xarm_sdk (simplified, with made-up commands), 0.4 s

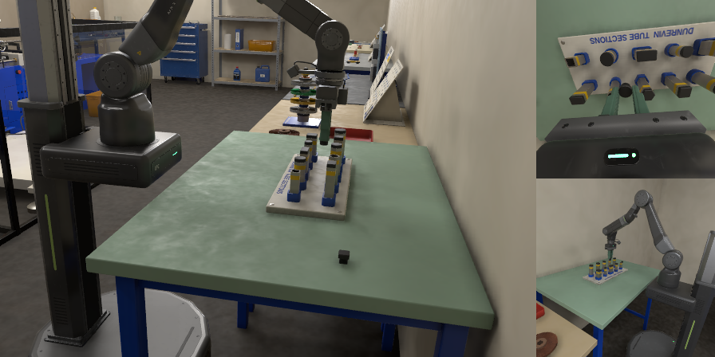R 599 -52 148, -1 0 -100, 2 100 0, 23. Base. Camera 664 -1194 431, -16 93 -33, 98 18 3
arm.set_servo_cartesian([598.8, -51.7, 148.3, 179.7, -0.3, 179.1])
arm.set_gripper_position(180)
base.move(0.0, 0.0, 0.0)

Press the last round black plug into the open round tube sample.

arm.set_servo_cartesian([627.9, -85.4, 142.3, 179.9, -0.1, 179.1])
arm.set_gripper_position(7)
